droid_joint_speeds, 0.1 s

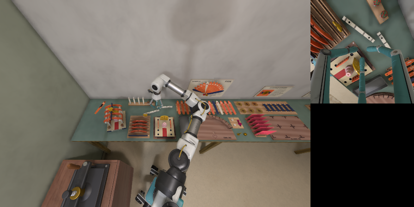R joints 87 95 -64 94 -89 104 -55, 410 -569 149, 3 -1 -100, -58 -81 0, 29, tips 0 -21 199, 18 10 199, -18 10 199. Torso joints 249. Base. Head -59 53. Camera 128 -75 964, 31 -51 -80, -86 -51 0

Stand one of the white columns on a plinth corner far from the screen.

[0.10, -0.62, 0.17, -0.73, -0.42, 0.19, -0.68, 0.84, 0.000, 0.000, 0.000, 0.000, 0.000, 0.000, 0.000, 0.000, 0.000, 0.000, 0.000, 0.000, 0.00, 0.00, 0.00]
